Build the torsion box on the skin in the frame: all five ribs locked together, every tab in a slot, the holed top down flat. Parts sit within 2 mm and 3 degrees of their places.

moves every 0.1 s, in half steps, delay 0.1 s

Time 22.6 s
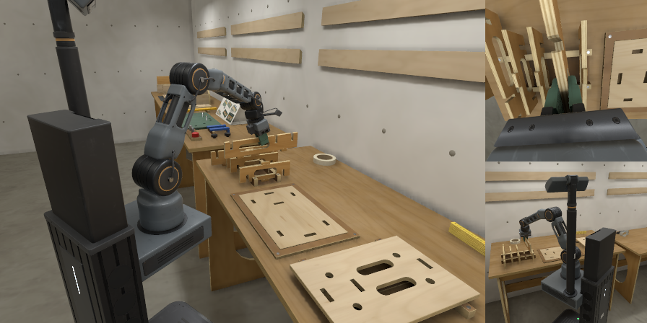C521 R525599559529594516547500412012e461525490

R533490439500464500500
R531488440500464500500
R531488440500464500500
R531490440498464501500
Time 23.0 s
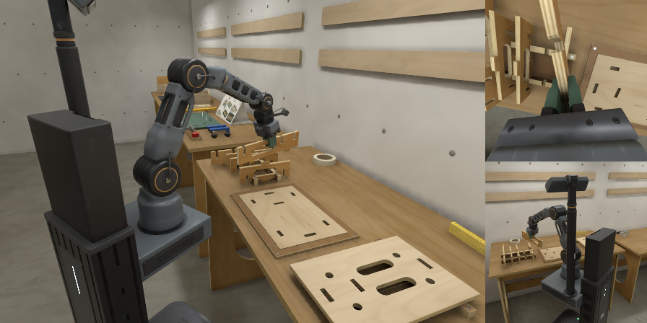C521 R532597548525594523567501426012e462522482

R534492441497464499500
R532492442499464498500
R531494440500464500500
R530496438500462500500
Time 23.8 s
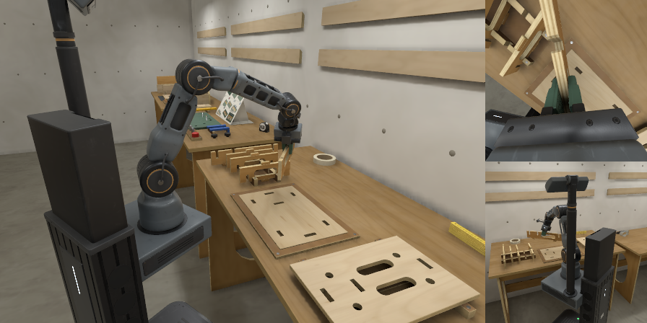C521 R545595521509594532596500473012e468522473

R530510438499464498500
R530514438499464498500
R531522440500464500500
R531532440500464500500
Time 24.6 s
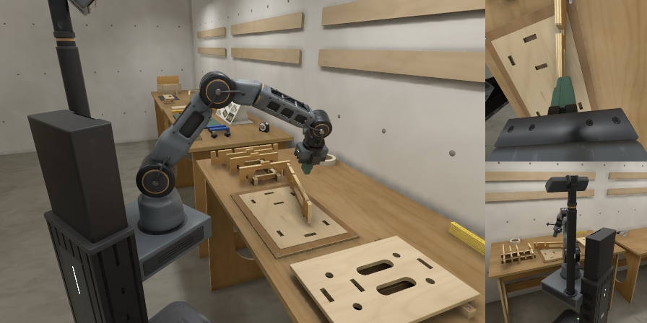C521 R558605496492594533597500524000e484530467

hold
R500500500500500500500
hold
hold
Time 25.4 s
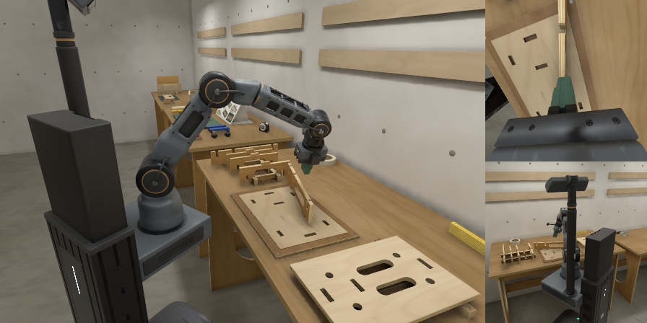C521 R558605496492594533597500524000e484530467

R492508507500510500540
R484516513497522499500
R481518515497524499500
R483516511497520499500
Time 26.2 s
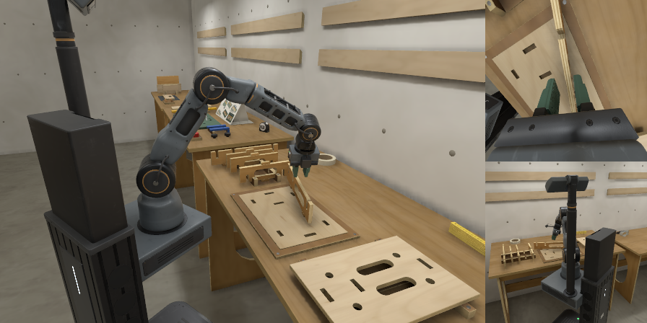C521 R554609499498595532600499506032e480527468

hold
hold
R501516506
R500536512
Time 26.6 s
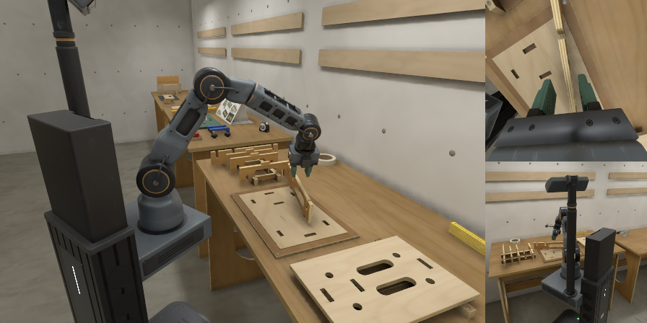C521 R554609499498595532600499507040e480527468

R500550516
R499556519500502500500
R501550518
R499540514500500500460
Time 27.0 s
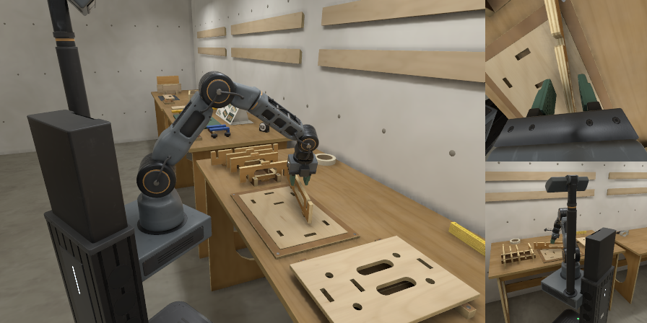C521 R554619502498595532600500506040e484530470

R498524508
R499512503
hold
hold
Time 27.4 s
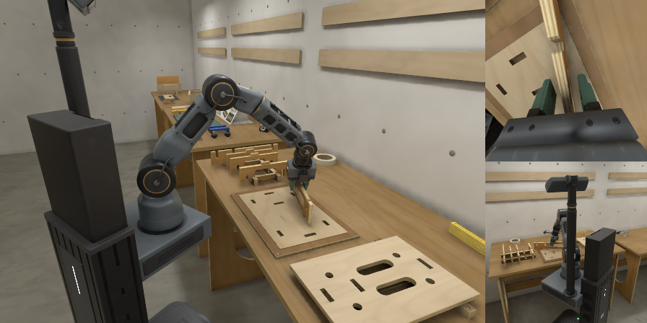C521 R554625504498595532600500506035e486533471

hold
hold
hold
hold
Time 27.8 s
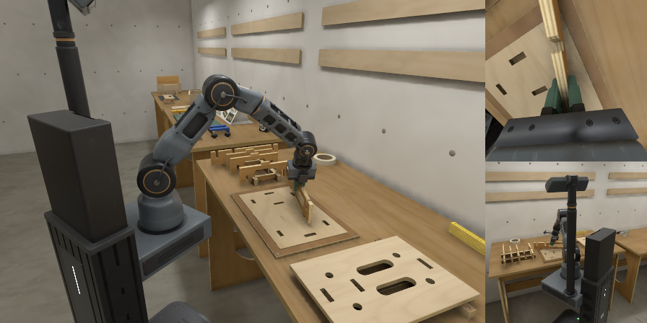C521 R554625504498595532600500506012e486533471

R501480502
R501460502
R500452500
R500456500
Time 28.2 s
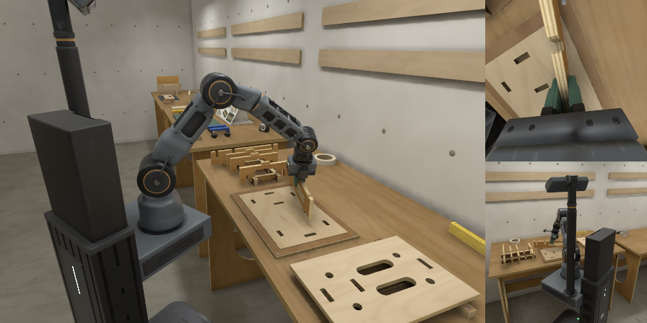C521 R554621505498595532600500506012e484531471

R500474500
R500490500
hold
hold
R507496485500492500500
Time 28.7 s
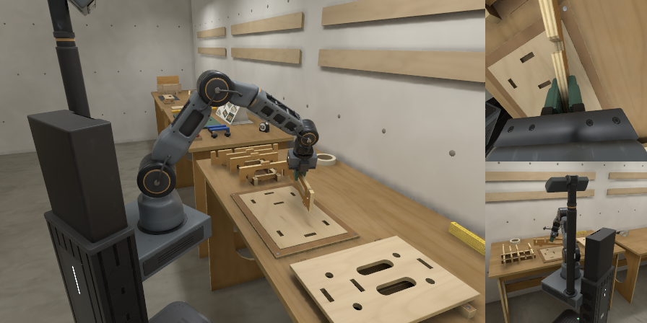C521 R554615505498595532600500506012e482530470

R517494468500480500500
R523496455500472500500
R525502450500470500500
R522514454500474500500
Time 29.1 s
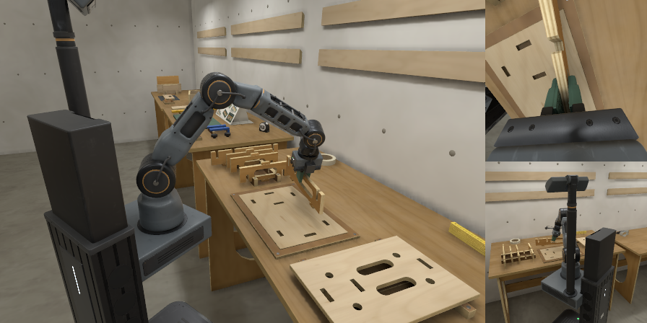C521 R557614499494595531598500519012e485532468

R517526464500480500500
R509538479499488498500
R504540491499494498500
R501526497
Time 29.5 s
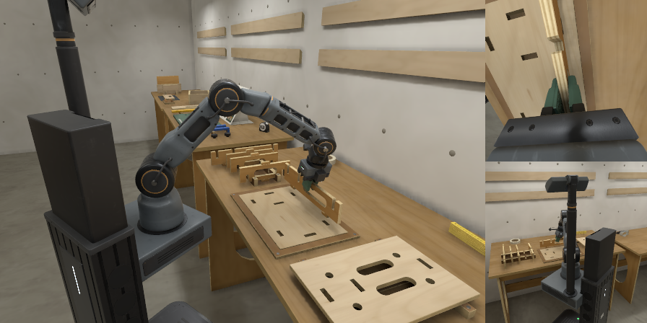C521 R561620491490595530594499535012e491536466

R500508500
hold
hold
hold
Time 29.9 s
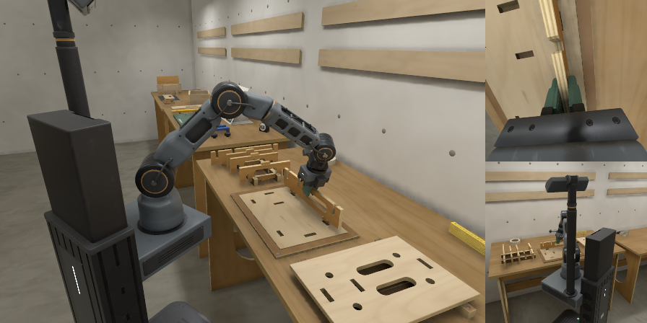C521 R561623490490595530593499535012e492537466

R501500502
R501504502501500502500
R500508500
R500510500
R500510500
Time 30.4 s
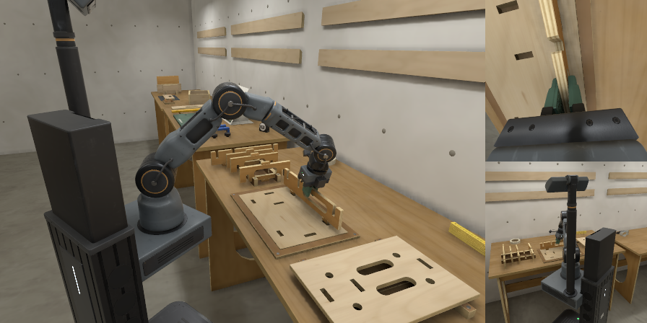C521 R561624491489595530594500535012e493538466

R500510500
R499510498
R500510500
R500508500
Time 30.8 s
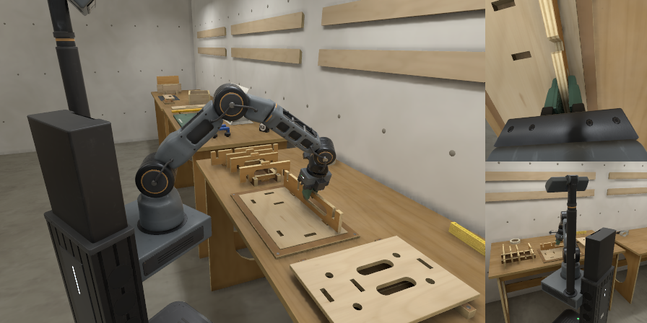C521 R561627490489595530594500535012e494539466

R500504500
R500502500500500500528
R500500500
hold
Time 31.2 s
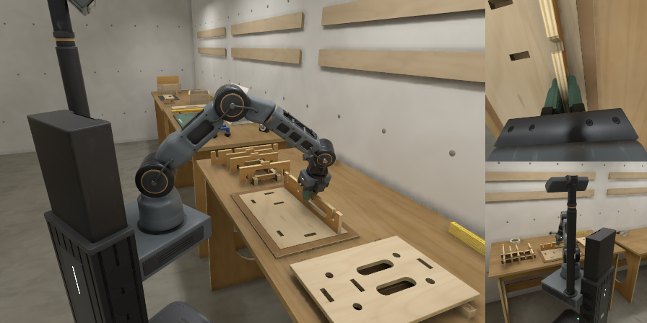C521 R561628491489595530594500535012e494539466

hold
hold
hold
hold
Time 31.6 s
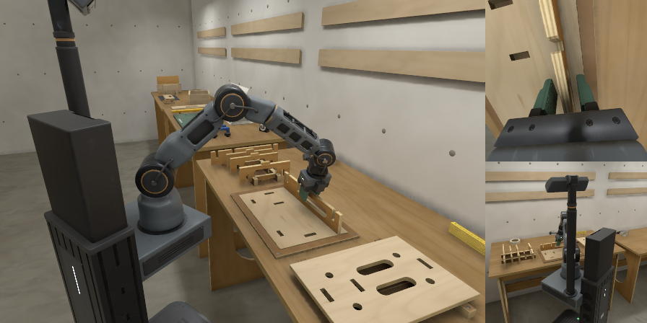C521 R561628491489595530594500535039e494539466

hold
hold
R502470492
R505440484
R501432493500506500500
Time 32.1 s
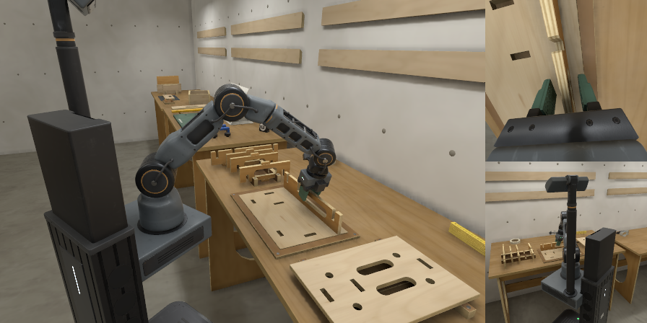C521 R562626490489595530594500535040e493539466

R490442515500512500500
R475450546500522500500
R460456569500530500500
R453466585501534502500
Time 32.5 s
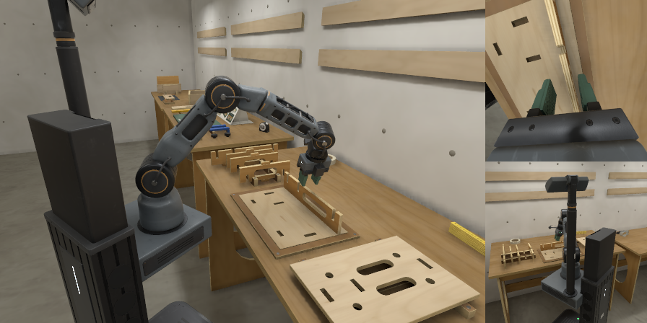C521 R559612493492595531597500526040e486532466

R450476591503536501500
R448484592502536499500
R449488594500536500500
R451492593501536502500
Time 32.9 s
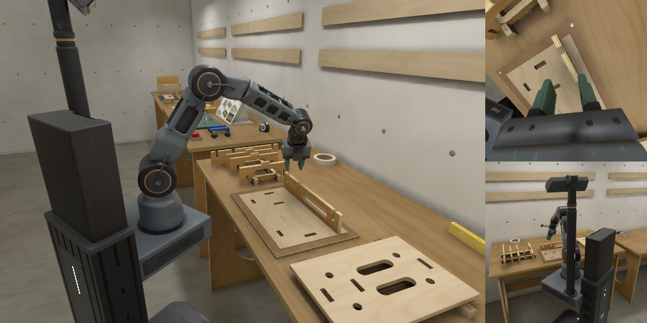C521 R548606513501594533600499499040e475525472

R449494594503536501500
R448496592502534499500
R449496594502534499500
R449498594502536499500
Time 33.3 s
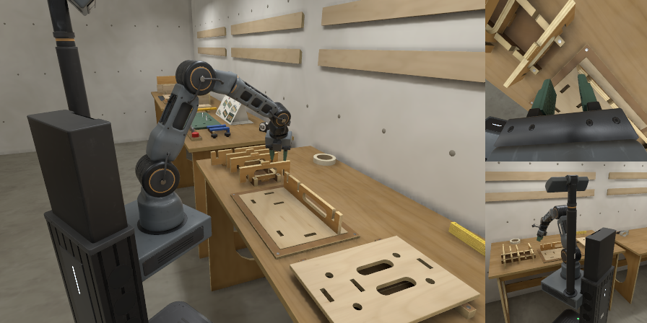C521 R537605533510594532596500473040e467523477

R451496593503536501500
R451496593503536501500
R451498593502536499500
R449500594502536499500
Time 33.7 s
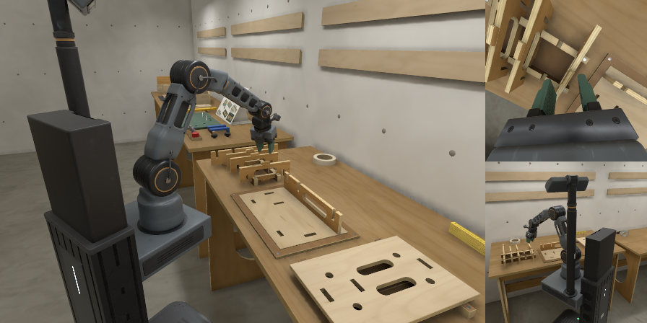C521 R527604552517594530587500451040e463523485

R449500594502536499500
R451502593502536499500
R451502593502536499500
R451504593502536499500
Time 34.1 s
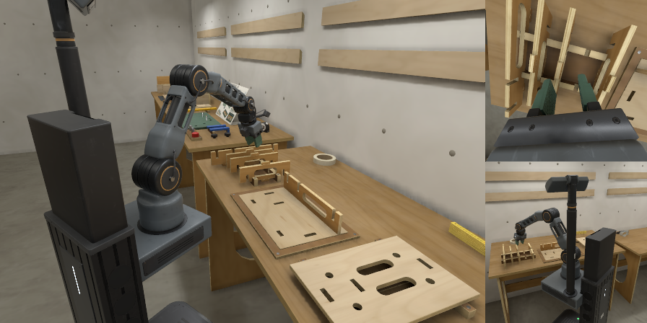C521 R514604575526593524568500427040e460528496

R452508592502536499500
R457514588502534499500
R464520581502530499500
R477526563502522499500
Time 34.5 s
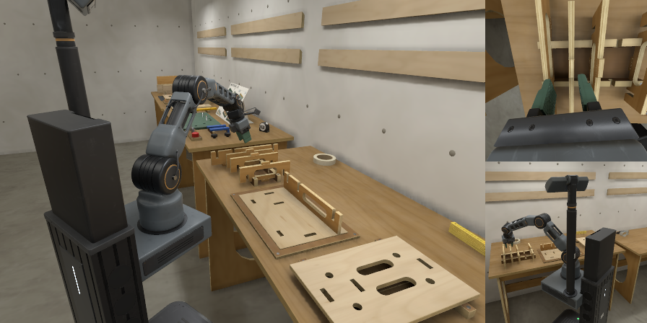C521 R505606593532593518549500413040e458538511

R490530540502514499500
R498518517
R500506504
hold
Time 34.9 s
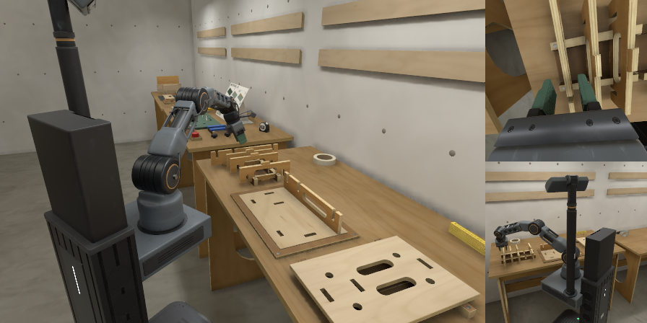C521 R500611605535593513535500406040e457548520

hold
hold
R506516503
R515534506
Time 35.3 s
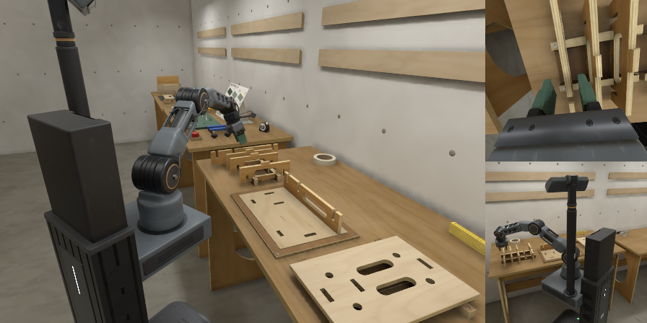C521 R501611605535593514536500407040e457548520

R520548507
R520554507
R517548507
R515538506501500502460
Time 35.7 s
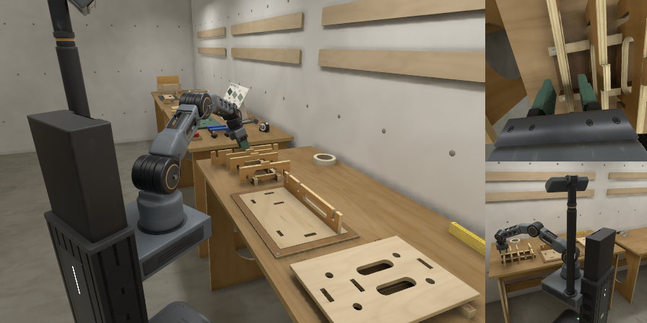C521 R504619606535593513536500407040e460553523

R510524501
R505512502
R501504502
hold
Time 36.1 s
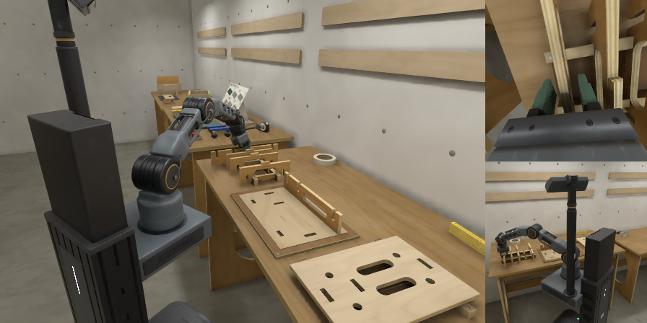C521 R507627607534593514536501407036e461557525

hold
hold
hold
hold
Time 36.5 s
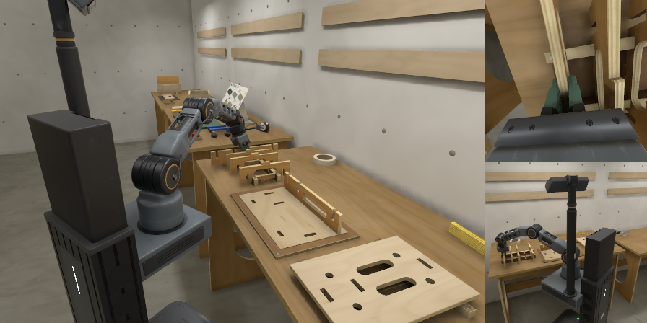C521 R507627607534593514536501407012e461557525

R500466500
R500432500
R500406500
R500402500
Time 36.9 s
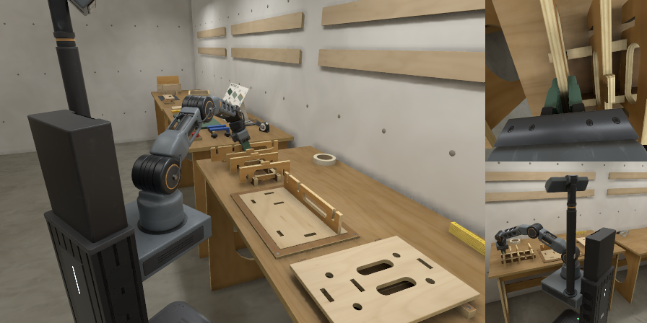C521 R507622608534593514536501407012e461555523

R500412500
R500432500
R500464500
hold
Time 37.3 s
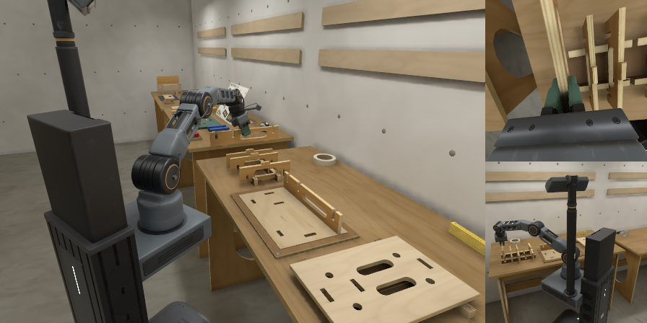C521 R506603607534593514536501407012e460551521

hold
hold
hold
R506498465500514500500
R512496425500526500500
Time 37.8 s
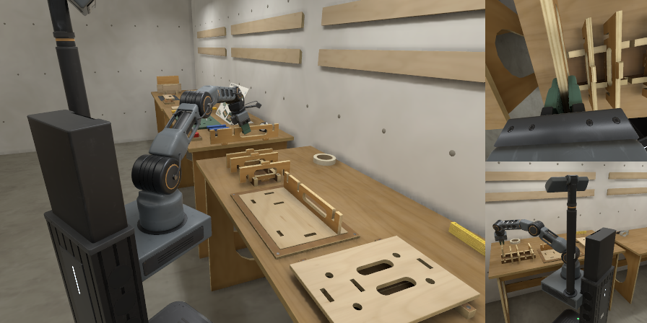C521 R506600607534593514536501407012e460551521

R513490399500532500500
R514494392500534500500
R514496388500538500500
R516494387498538501500
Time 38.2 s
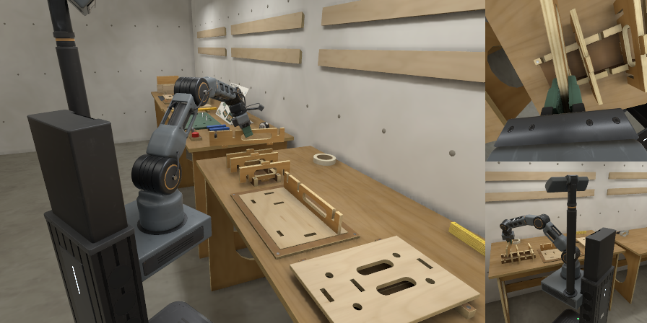C521 R509599588537593506514501401012e458536509

R514494388498538501500
R514496388498538501500
R514496388498538501500
R514494388500536500500
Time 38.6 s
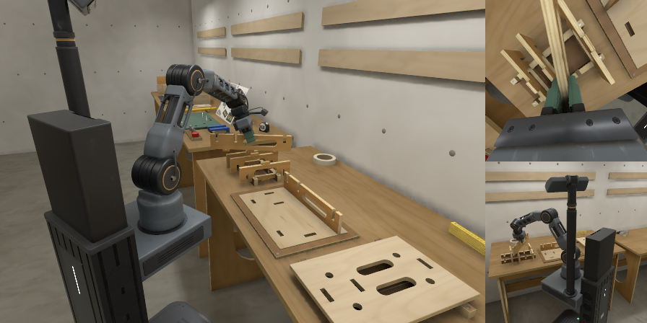C521 R512599563537593495485501401012e456526495

R514494388500536500500
R514494388498538501500
R514496388498538501500
R513498390498538501500
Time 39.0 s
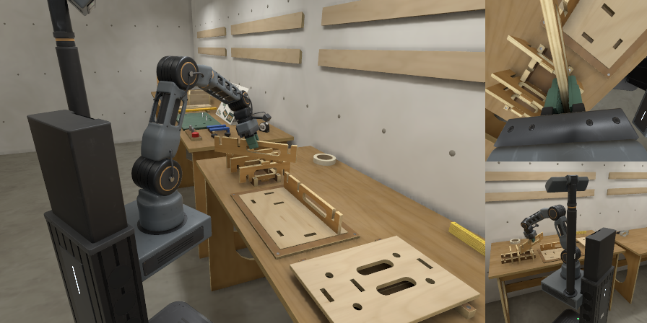C521 R515598538534593486458501409012e453520482

R512500389500538500500
R514502388500538500500
R514506388498538501500
R513510390498538501500
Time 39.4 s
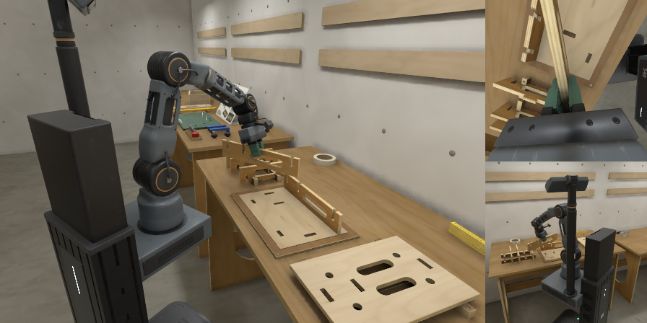C521 R518598517529593478437502422012e450516471

R512516393500536500500
R512524393500536500500
R512536398497534499500
R512550405497532499500
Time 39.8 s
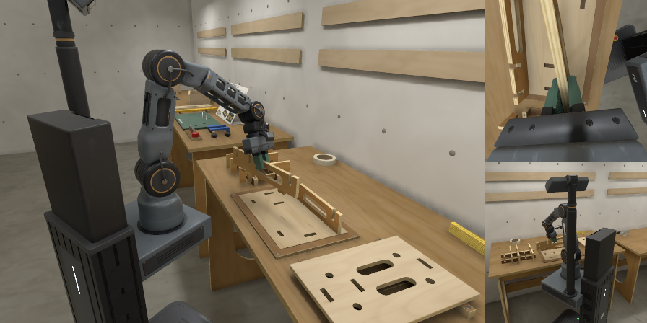C521 R521603490520593471416501446012e448515466

R509564424500526500500
R506572449500518500500
R503566473
R501552490500502500500
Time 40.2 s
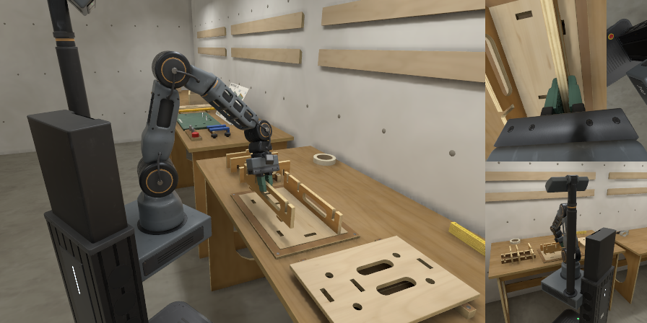C521 R522616473514593467407501464012e454517466

R502528499
hold
hold
hold
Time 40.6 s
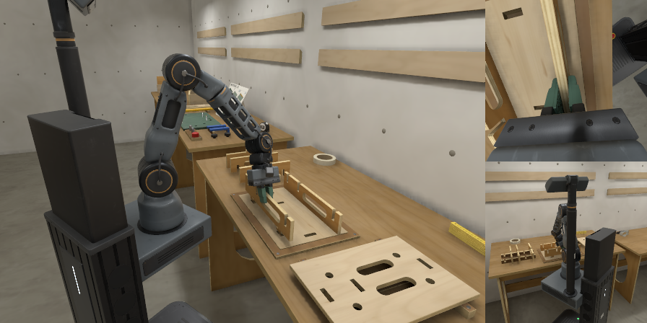C521 R523623472514593466407501465012e459518467

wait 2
R500502500
R499506503
R499508503
R500510500
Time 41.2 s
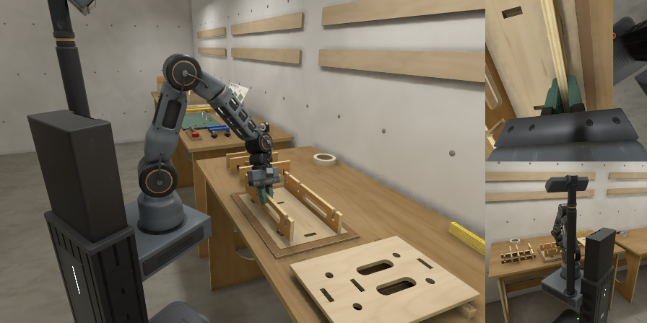C521 R523624472514593466407501464012e460518468

R500510500
R500510500
R500510500
R500510500
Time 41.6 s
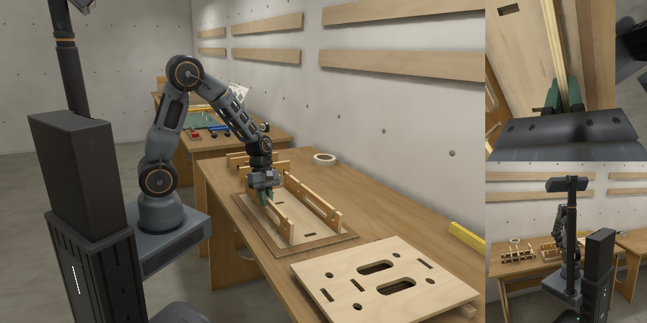C521 R523626472514593466406501465012e462519468

R500508500
R500506500
R500502500500502500528
R500500500
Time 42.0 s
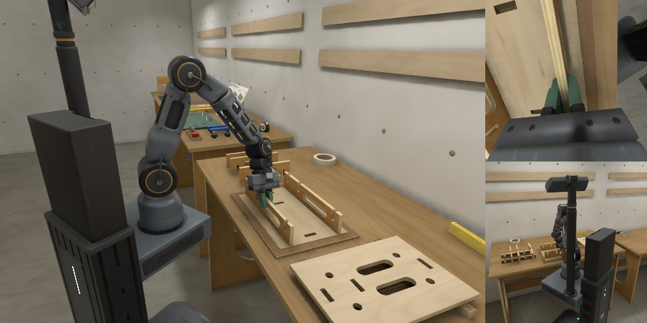C521 R523628472514593466406501465012e463519469

hold
hold
hold
R500498500
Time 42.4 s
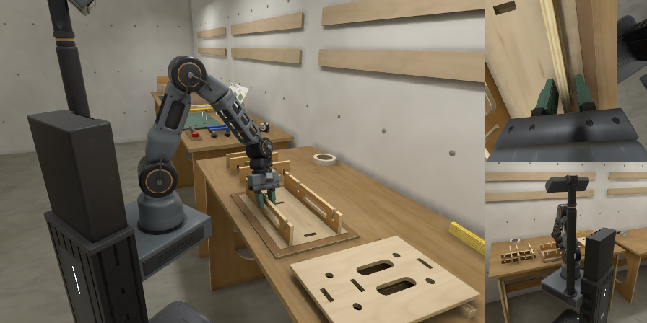C521 R523628472514593466406501465036e463519469

hold
hold
hold
R495468512
R492436527500496500500
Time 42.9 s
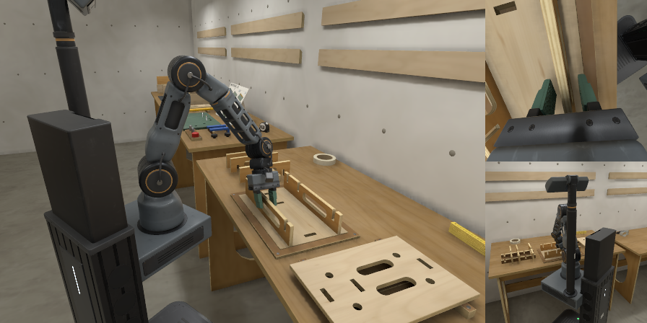C521 R523628472514593466406501465040e463519469

R490426544500488500500
R492432557501478502500
R496448564501470502500
R497464565500464500500
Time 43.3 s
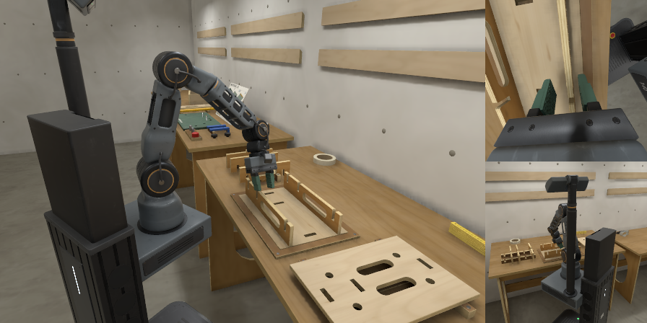C521 R521613481517593468410501457040e452516467

R499476564500464500500
R500482562501464502500
R500486559501462502500
R502490558501462502500
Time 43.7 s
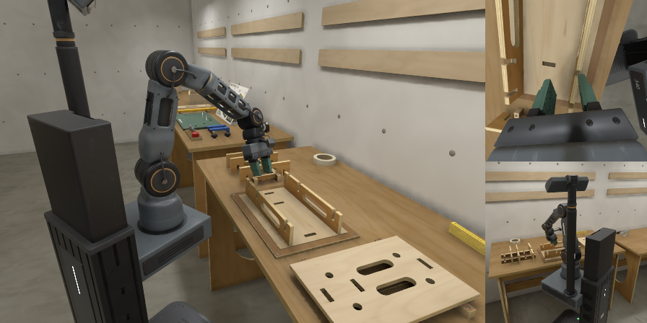C521 R520607495524593474425501434040e450516468

R502492558501464502500
R502494558501464502500
R501494556503462501500
R501496556503462501500
